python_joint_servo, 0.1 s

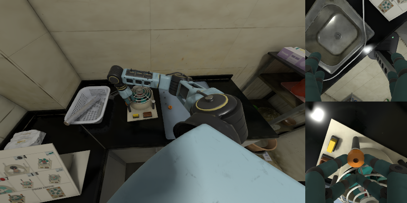R joints 51 44 -54 92 57 -103 48, 496 -271 115, -3 -14 -99, 98 -19 0, 19, tips 18 -18 131, 19 18 130, -19 5 126, -19 -5 126. L joints 91 114 -54 136 -62 115 -62, 231 393 368, 0 0 -100, 0 -100 0, 112, tips 19 66 131, 19 -66 131, -19 -66 131, -19 66 131. Torso joints 709. Base. Head -48 51. Camera 103 -55 638, 42 -47 -78, -74 -67 0
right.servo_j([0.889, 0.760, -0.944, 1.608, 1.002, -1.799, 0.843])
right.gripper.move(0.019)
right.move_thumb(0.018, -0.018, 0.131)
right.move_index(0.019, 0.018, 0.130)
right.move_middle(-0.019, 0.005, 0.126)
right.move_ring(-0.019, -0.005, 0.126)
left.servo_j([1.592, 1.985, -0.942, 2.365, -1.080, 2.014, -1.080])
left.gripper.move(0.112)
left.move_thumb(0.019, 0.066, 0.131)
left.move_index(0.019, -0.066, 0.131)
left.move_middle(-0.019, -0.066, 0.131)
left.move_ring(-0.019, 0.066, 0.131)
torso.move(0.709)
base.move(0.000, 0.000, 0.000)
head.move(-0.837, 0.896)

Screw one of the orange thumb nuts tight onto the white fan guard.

right.servo_j([0.848, 0.722, -0.867, 1.573, 1.021, -1.867, 1.394])
right.gripper.move(0.004)
right.move_thumb(0.018, 0.003, 0.122)
right.move_index(0.019, -0.014, 0.112)
right.move_middle(-0.019, -0.012, 0.116)
right.move_ring(-0.019, 0.012, 0.116)
left.servo_j([1.592, 1.986, -0.942, 2.367, -1.080, 2.014, -1.080])
